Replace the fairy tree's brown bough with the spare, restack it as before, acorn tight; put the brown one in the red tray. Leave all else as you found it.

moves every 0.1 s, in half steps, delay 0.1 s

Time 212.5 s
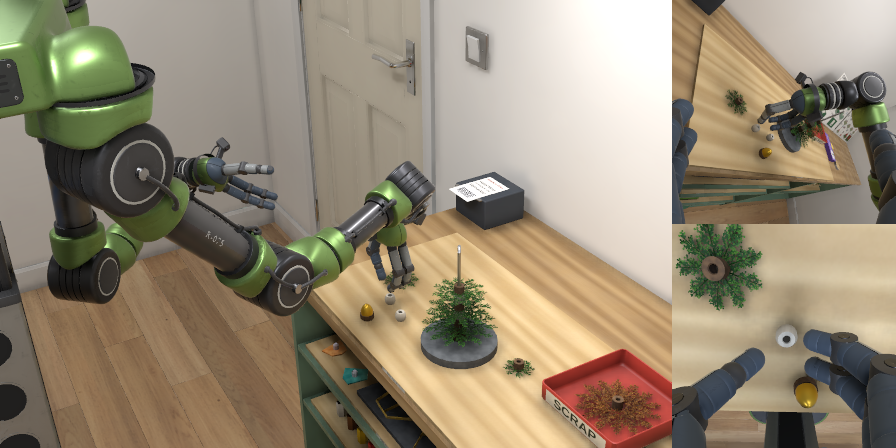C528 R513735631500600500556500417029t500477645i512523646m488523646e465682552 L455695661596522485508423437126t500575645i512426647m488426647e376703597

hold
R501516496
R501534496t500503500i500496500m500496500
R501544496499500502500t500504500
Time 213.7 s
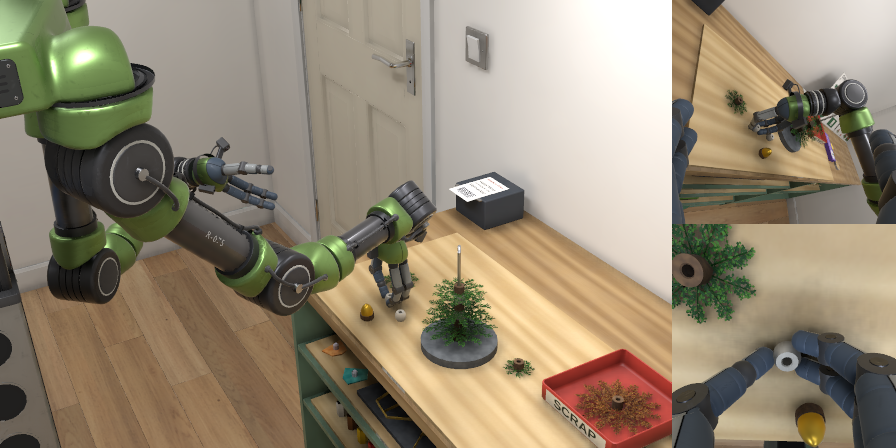C528 R513743631500600500556500417012t500485646i512514647m488515647e466681552 L455695661596522485508423437126t500575645i512426647m488426647e376703597

R499494497t500505498i500497499m500497499
R499474497t500509497i500496498m500495498
R501448496500502500500
R505428491500506500500i500494498m500494498
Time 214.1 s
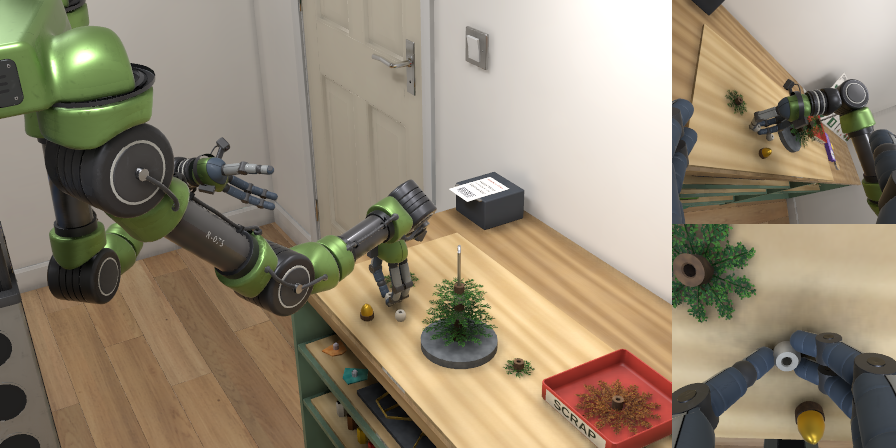C528 R513739631500600500556500417010t500486645i512513647m488514647e465681552 L455695661596522485508423437126t500575645i512426647m488426647e376703597

R511416483500512500500
R520406469500522500500
R531398456500530500500m500494498
R538394448500536500500t500508497i500493497m500493497
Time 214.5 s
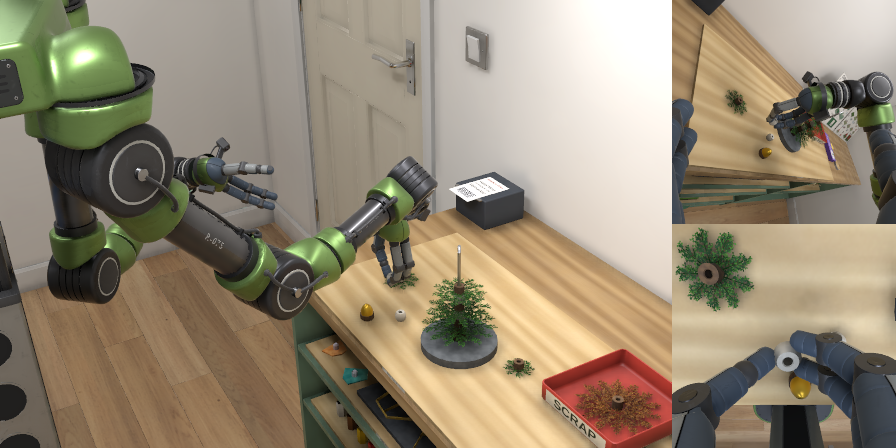C528 R516726628500600500548500413010t500486645i512513647m488514647e466683549 L455695661596522485508423437126t500575645i512426647m488426647e376703597

R539394446500538500500
R539396446500540500500
R537396445500540500500i500494498m500494498
R537404445499540502500
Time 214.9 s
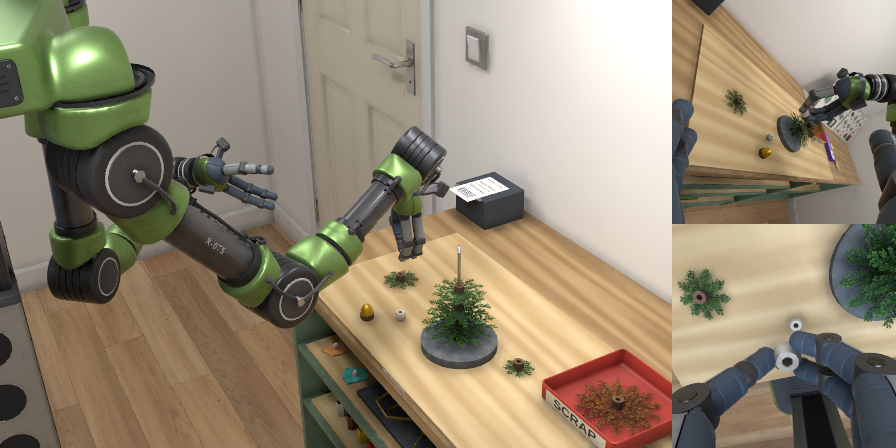C528 R523707618500600501526501404010t500486645i512513646m488514646e469683546 L455695661596522485508423437126t500575645i512426647m488426647e376703597

R536416447500540500500
R538432448500540500500
R539444444498542499500
R543456441498542499500
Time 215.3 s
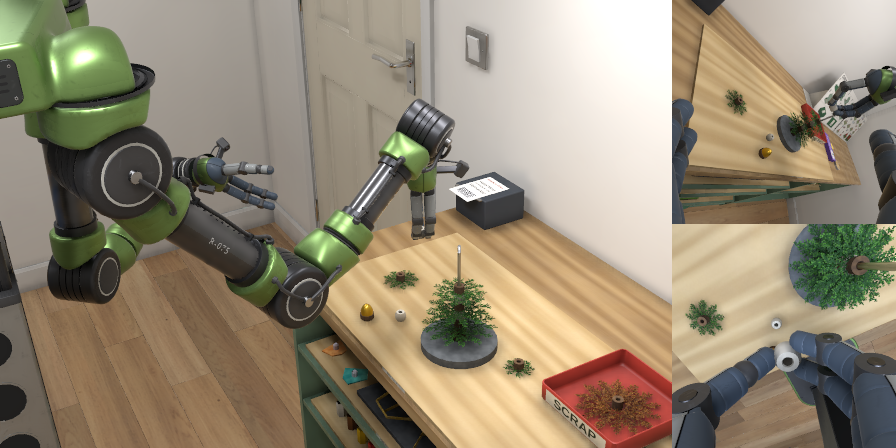C528 R530693609500600501502501400010t500486645i512513646m488514646e473681544 L455695661596522485508423437126t500575645i512426647m488426647e376703597

R543466439500542500500
R540476442500538500500
R536486447500534500500
R528492459498528499500
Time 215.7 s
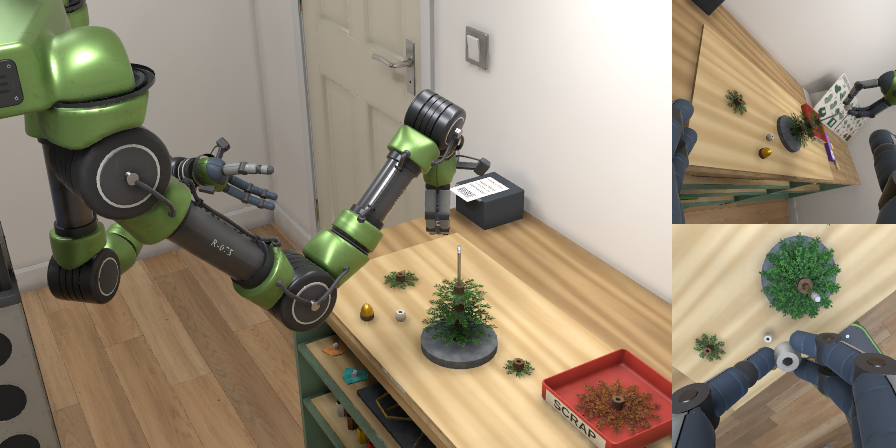C528 R537687599500600501477501403010t500486645i512513646m488514646e475681541 L455694661596522485508423437126t500575645i512426647m488426647e376703597

R520496469498520499500
R510498484500512500500
R503498492
hold
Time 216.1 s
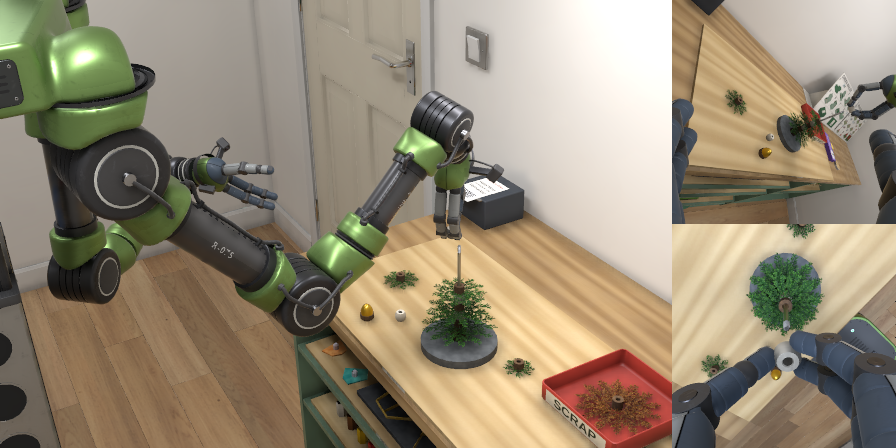C528 R541686594500600501465500406010t500486645i512513646m488514646e476682539 L455694661596522485508423437126t500575645i512426647m488426647e376703597

hold
R508506495498498499500
R516514491
R516520491
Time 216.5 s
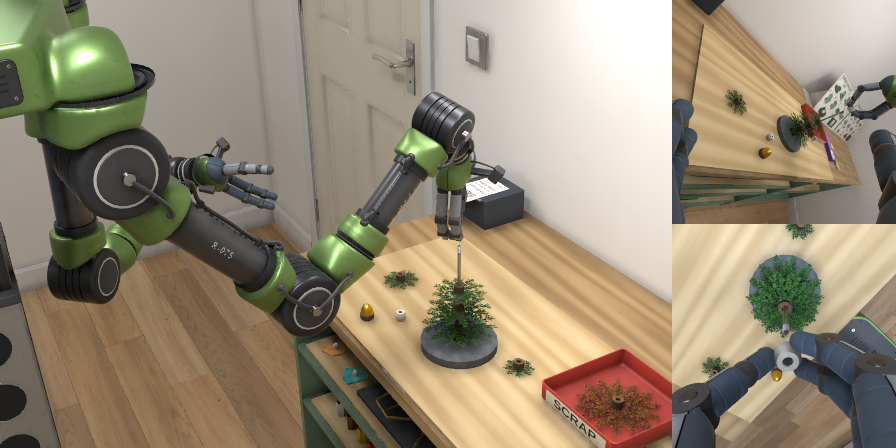C528 R542687593500600500465500406010t500486645i512513646m488514646e476681539 L455694661596522485508423437126t500575645i512426647m488426647e376703597

R508524495
R503536499501500498500
R499550497
R498572499
